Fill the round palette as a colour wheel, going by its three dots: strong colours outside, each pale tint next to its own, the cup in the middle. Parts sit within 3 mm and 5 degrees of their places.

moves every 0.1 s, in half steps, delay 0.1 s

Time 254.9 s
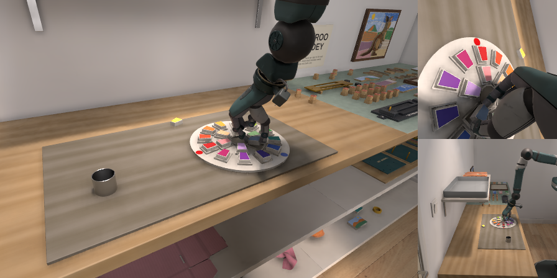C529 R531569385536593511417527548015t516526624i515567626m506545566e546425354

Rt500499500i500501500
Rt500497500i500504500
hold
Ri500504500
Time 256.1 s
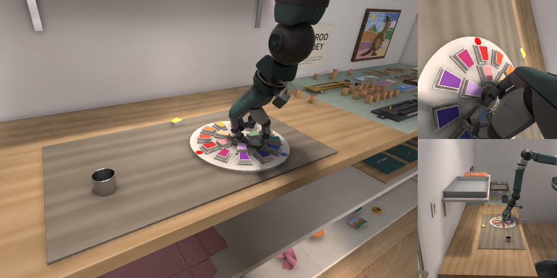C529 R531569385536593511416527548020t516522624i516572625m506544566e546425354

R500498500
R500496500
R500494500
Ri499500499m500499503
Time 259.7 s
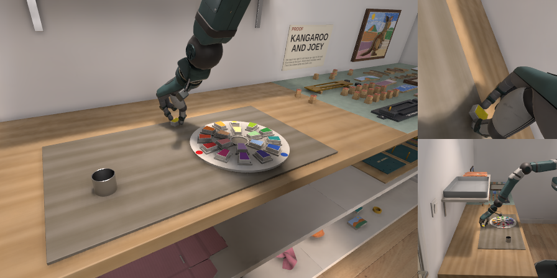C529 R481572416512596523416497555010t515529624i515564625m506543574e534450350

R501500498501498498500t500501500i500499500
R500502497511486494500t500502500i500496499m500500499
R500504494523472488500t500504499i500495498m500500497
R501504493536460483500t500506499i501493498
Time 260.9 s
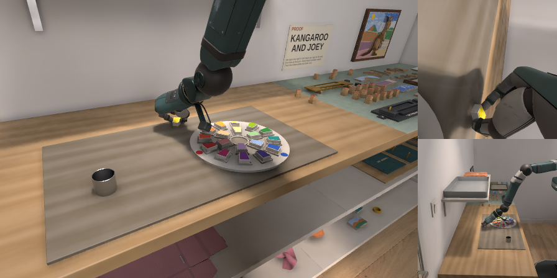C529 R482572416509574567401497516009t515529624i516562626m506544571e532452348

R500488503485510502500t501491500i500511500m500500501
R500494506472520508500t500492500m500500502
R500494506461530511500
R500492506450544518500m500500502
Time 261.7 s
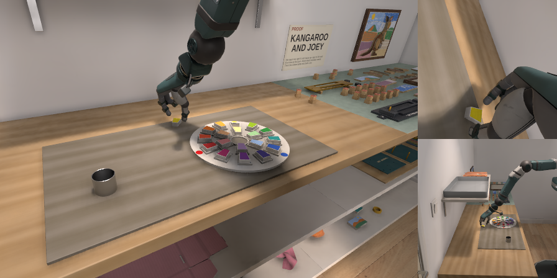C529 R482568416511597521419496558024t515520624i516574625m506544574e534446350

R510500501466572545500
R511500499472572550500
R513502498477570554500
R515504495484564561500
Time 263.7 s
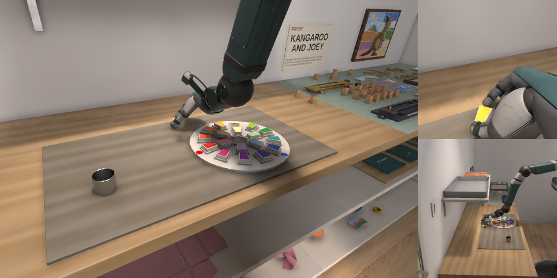C529 R483572416431571511513497599017t515524624i516570626m506544574e538457352

R500502500t500504500i500495500
Rt500499500i500498500
R500500500500498497500t500504499i501495499m500500499
R496498502499488480500m500500497
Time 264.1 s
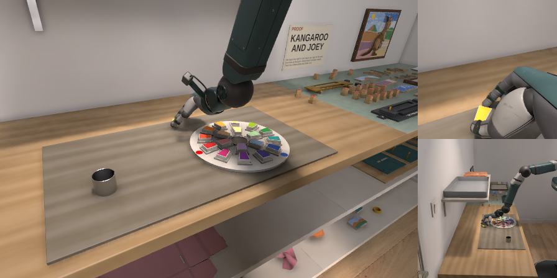C529 R483572416431571511513497599016t515525625i515568626m506544574e538458352

R495496503499474459500t500507499i501493499
R490494505502460443500m500500497
R489496504504448437500m500500497
R490496502510440437500m500500497
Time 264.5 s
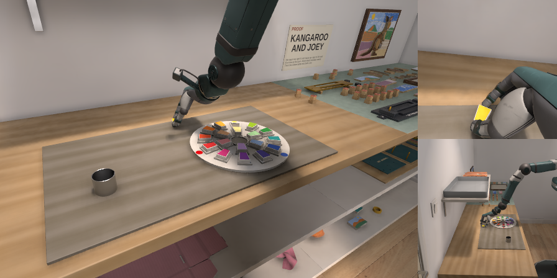C529 R482572416455589499490496599014t515526625i515567626m507544571e537453352

R492496501514438444500i500494498m500500497
R491498498517444456500
R494498498515456471500
R497484497509474484500
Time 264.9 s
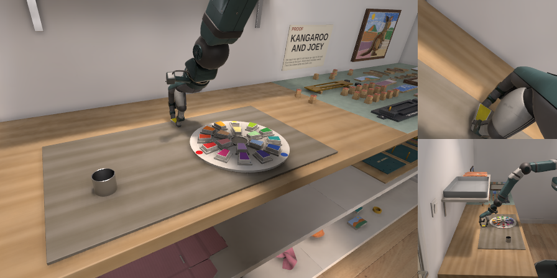C529 R482572416491600498450497586014t515526625i515566625m507544567e536451351

R503468500502492494500
R524460500494508500500
R551460499489522504500
R590468496481536507500
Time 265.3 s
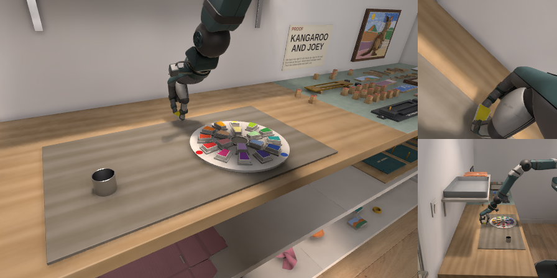C529 R485566416495600498447499585014t515526625i515566625m507544567e536445351

R624476494474550509500
R641488493471558509500
R640500492472558508500
R614516493478548507500
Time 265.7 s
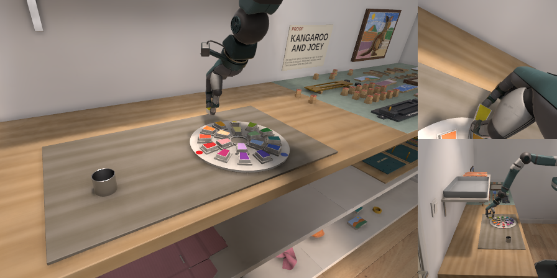C529 R510562414485598484480513597014t515526625i515566625m507544567e546432356

R579526497486532504500
R543520500493516502500
R517508502
hold
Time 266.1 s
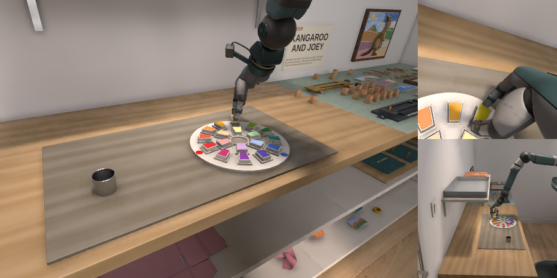C529 R523565413478595479499521598014t515526625i515566625m507544567e554431359

hold
hold
hold
R499506502
R497514503
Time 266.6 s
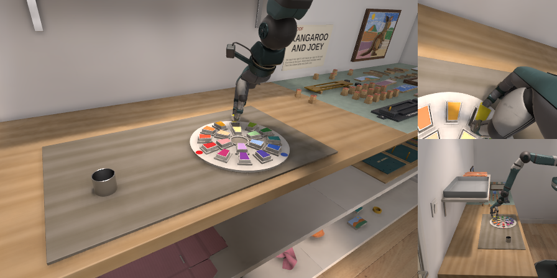C529 R523565413478595479499521598014t515526625i515566625m507544567e554431360

R499516502498498499500
R500514500
R500510500
R501508498
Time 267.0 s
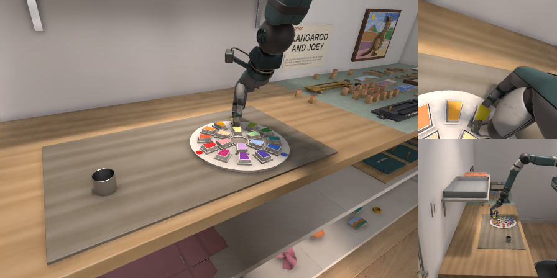C529 R523568413479595478498522598014t515526625i515566625m507544567e554434360

hold
Rt500505499i501496499m500500499
Rt500502500i500499500
Rt500499500i500501500m500500501
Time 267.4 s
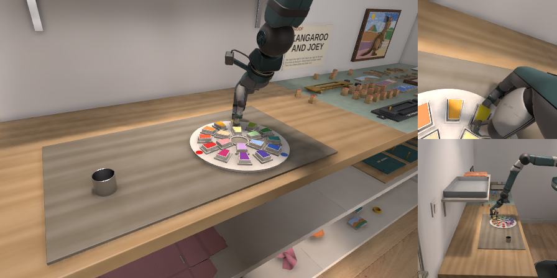C529 R523569413479595478498522598015t515525625i515566625m507544567e553435360

Rt500497500i500503500m500500501
R500502500t500496500i500504500
hold
Rm500500502
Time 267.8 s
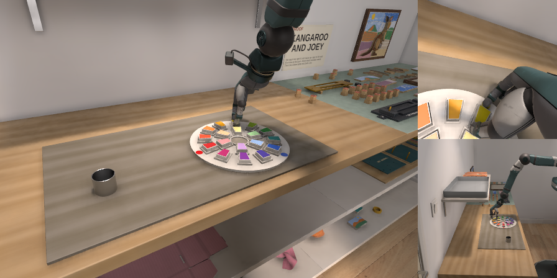C529 R523569413479595478498522598020t515522625i515570625m507544568e553435360

Rt500500499i500501500m500500504
hold
hold
Rm500500502
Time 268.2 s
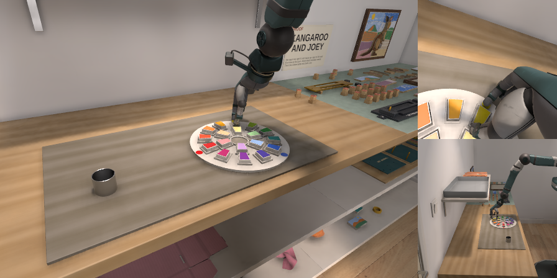C529 R523569413479595478498522598021t515522624i515572626m507544571e553435360

hold
Rm499500502
R500498500m499500502
R500486500
R500474500502500501500t500494501i500506500m500500501
R494472492502498501500t500493501i500508500
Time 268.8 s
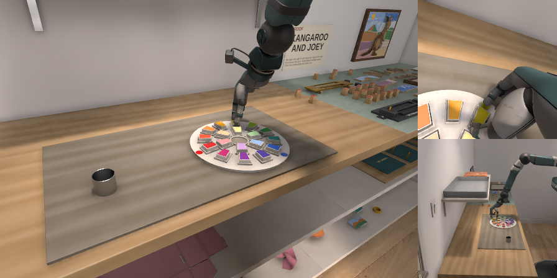C529 R523568413479595478498522598021t515522624i515572626m506543574e554434360

R485474481502496501500
R468478464503490500500i500503500
R451480447504484501500
R432484425507476501500
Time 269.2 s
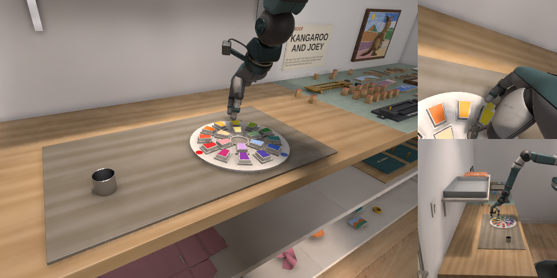C529 R519562408480596479493520598031t515515625i515579626m506544574e552428358

R417486409509472502500
R408486399509468502500
R403488395510466504500
R402492391510464504500
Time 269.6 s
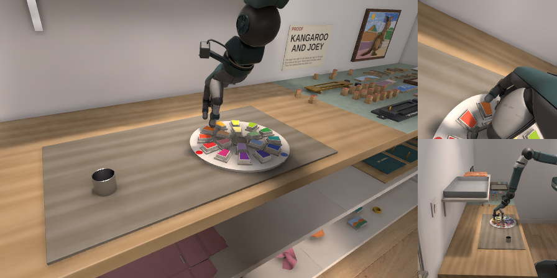C529 R502559390483597482473513595031t515515625i515579626m506544574e541423350

R400494389509464505500
R400496389509464505500
R400498389509464505500
R403500392509466505500
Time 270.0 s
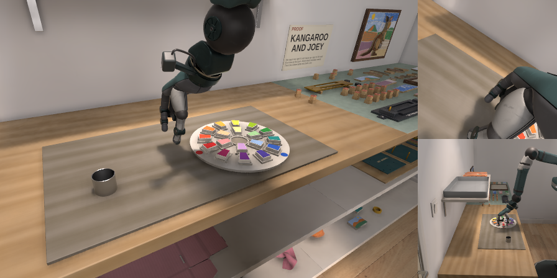C529 R482558368484598485448505585031t515515625i515579626m506544574e528421338

R411504399506468505500
R423506412506474505500
R438510431506478505500
R460516452503486503500
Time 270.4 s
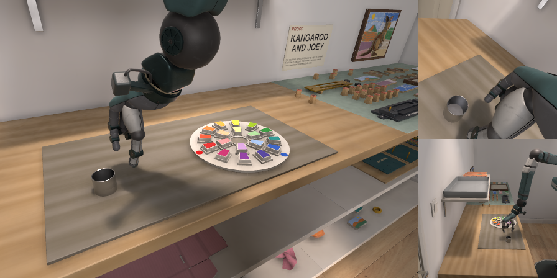C529 R465559349484598486431499572031t515515625i515579626m506544574e517423326

R474520469502492501500
R486512485
hold
hold
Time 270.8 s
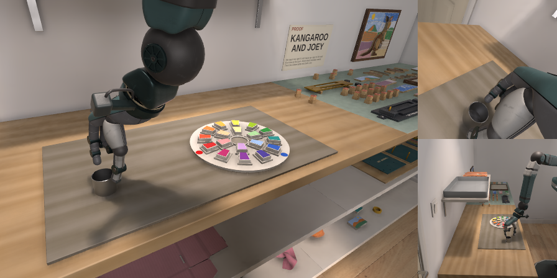C529 R460562343484598487427498568031t515515625i515579626m506544574e514427322

hold
R490504505
R482508511
R486514509
R495518506
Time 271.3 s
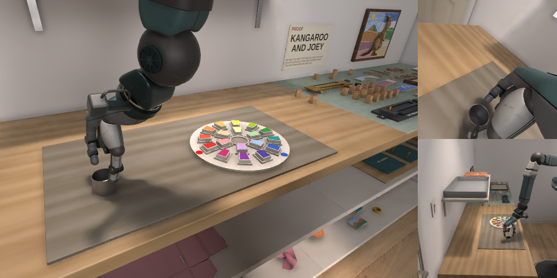C529 R458563344484598486427498568031t515515625i515579626m506544574e513429322

R500520500
R500520500t500507500i500495500
R500516500
R500508500i500494500
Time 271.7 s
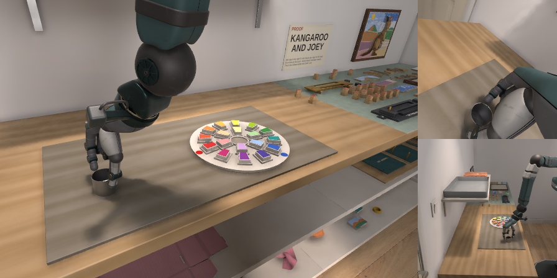C529 R458567345484598486427498568030t515516625i515578626m506544574e513433322

Rt500506500i500494500
R500502500t500505500i500494500
Rt500502499i500498499
R502502501500500500500t501505499i501494499m500500499
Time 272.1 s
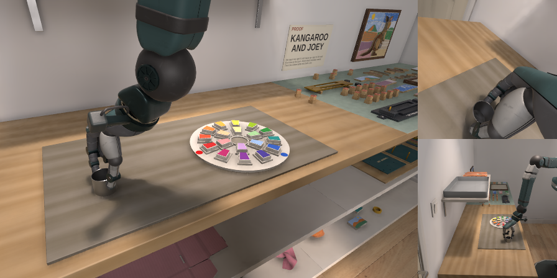C529 R458568345484598487427497568021t515522625i515573626m506543574e512434322

Rt501507498m500500497
Ri501494499
Ri500494499m500500497
R500500500t500506499m500500497
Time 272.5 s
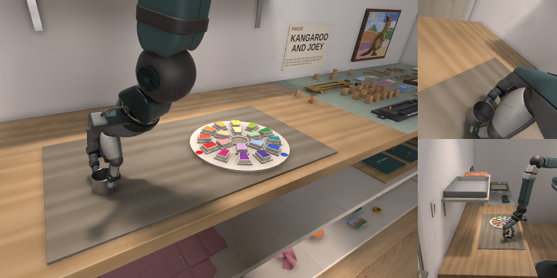C529 R458568345484598487427497569020t515523624i516572626m506544571e512434323

Rm500500497
R500496500
R500478500m500500497
R502460501
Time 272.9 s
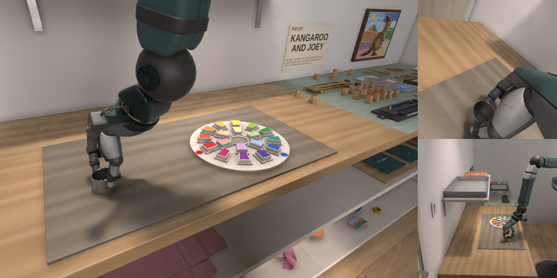C529 R458568345484598487427498568020t515523624i515572625m506544568e512434322

R510456506500502500500
R522468514500504500500
R542476528500510500500
R563482544500514500500
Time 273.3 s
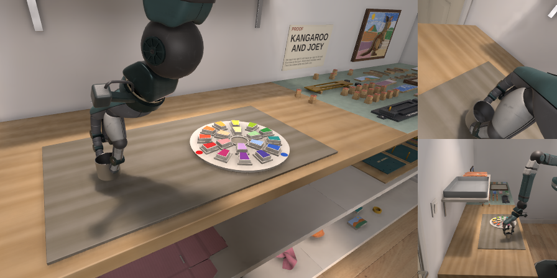C529 R461560347483598487429497570020t515523624i515572625m506544566e514426323

R586486559500520500500
R603488571500524500500
R610490577500528500500
R615494578500530500500
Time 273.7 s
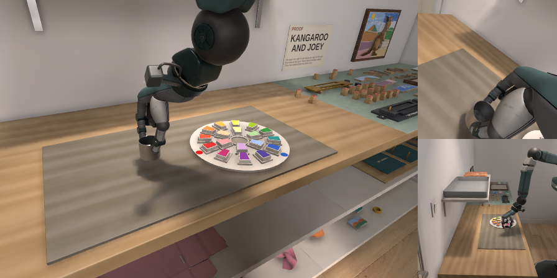C529 R479557360481598490440497580020t515523624i515572625m506544566e522421331

R616498580500530500500
R616500580500530500500
R616502580501530498500
R613506577500530497500
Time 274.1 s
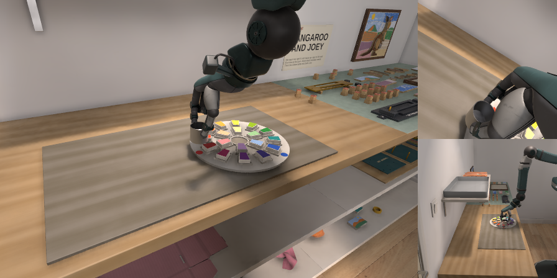C529 R502556375479598494459497591020t515523624i515572625m506544566e534419343

R598510567498526499500
R579512555500522500500
R558518540501516498500
R537522524501508498500
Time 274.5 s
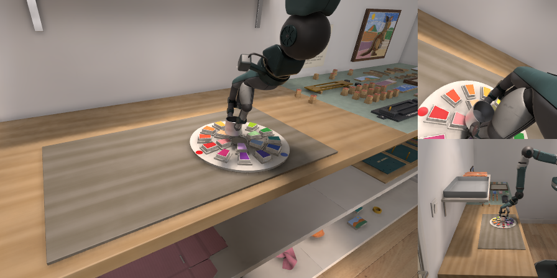C529 R520559388479598497476498597020t515523624i515572625m506544566e546421353

R518514513501504498500
R506504505
hold
R503500500
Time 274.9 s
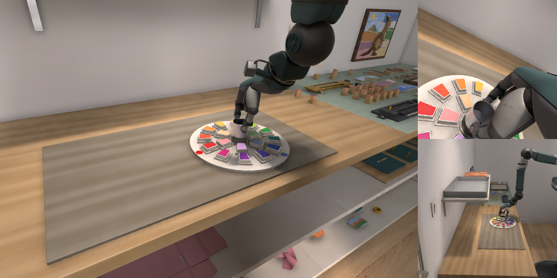C529 R524561390479598498479497598020t515523624i515572625m506544566e549423355

hold
hold
R500506500
R500512500
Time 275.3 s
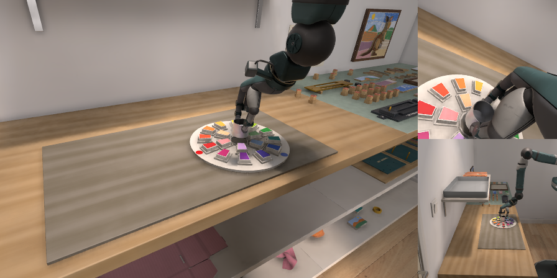C529 R524561390479598498479497598020t515523624i515572625m506544566e549424355

R500518500
R499518502
R499514502
R500512500
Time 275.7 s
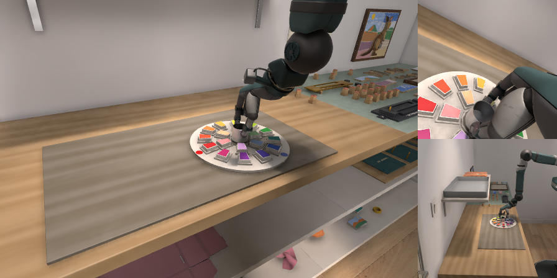C529 R524565391479598498479497598020t515523624i515572625m506544566e549427356

R500508500t499506499i501493499m500501499
R500506500t499505499i501495499
Rt500502500i500498500m500500499
Rt501499500i500501500m500499501
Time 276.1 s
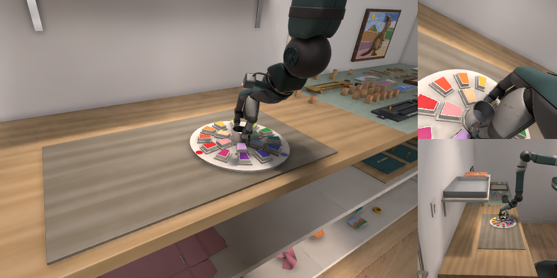C529 R524566391479598498479497598021t514522624i515572625m506544565e548429357

Rt501497500i500503500
R500502500t501495500i500505500
Rt500493500i500507500m500500504
Rt500495500i500504500m500500506
Rm500500506
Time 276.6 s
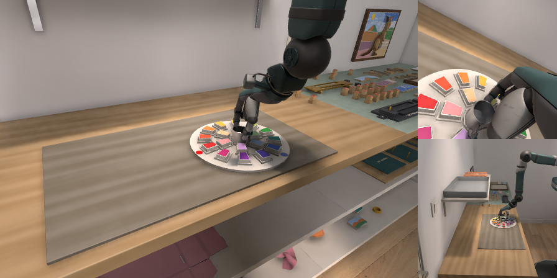C529 R524567391479598498479497598029t515516624i515579626m506543568e548429357

Rm500500504
Ri500499500
Rm500500501
hold
Rm500500501
hold
R500494500
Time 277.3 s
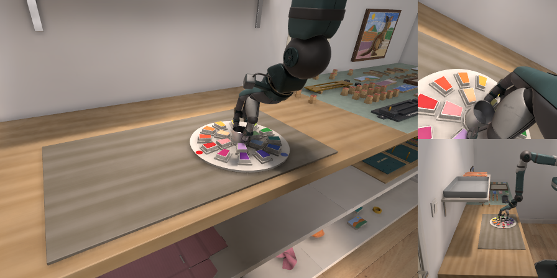C529 R524567391479598498479497598031t515515624i515579625m506543574e548429357

R500486500
R500476500
R503466497498500499500t500494500i500506500
R519456485488502495500
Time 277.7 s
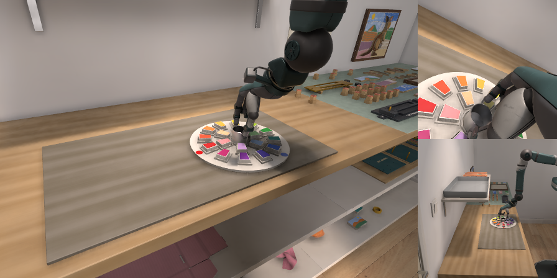C529 R524563391479598498479497598031t515515624i515579625m506543574e549426356

R539444470479506490500t500495500
R562426453466508484500
R575414444459508480500
R570420447460508482500
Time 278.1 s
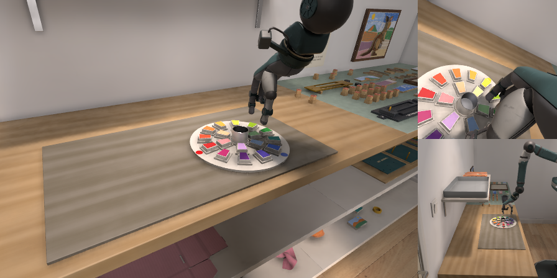C529 R534550383487597482483516597039t515509624i515584625m506543574e554411352

R555440458468506485500
R532466478481502491500
hold
hold
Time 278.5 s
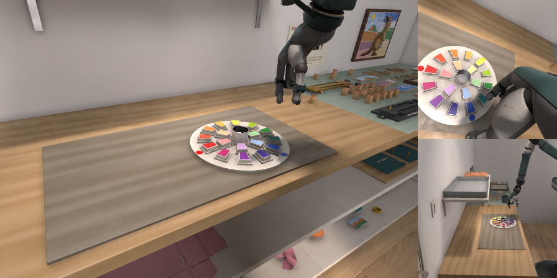C529 R543539375494593465489534593039t515509624i515584625m506543574e561396345

hold
R500500500
hold
hold
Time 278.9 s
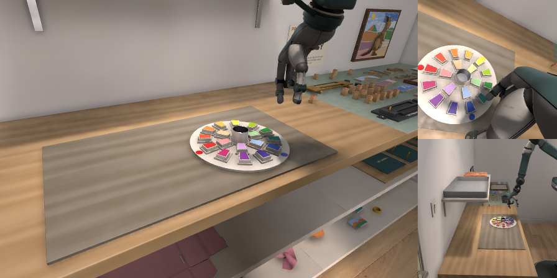C529 R543539375495593465489535593039t515509624i515584625m506543574e562395345

hold
hold
hold
hold
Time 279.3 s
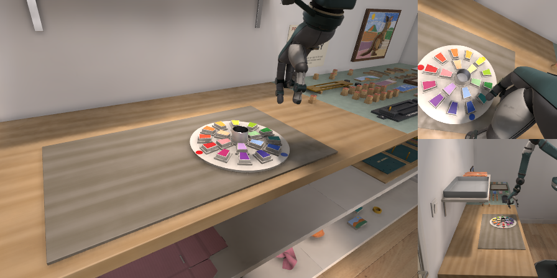C529 R543539375495593465489535593039t515509624i515584625m506543574e562395345

done
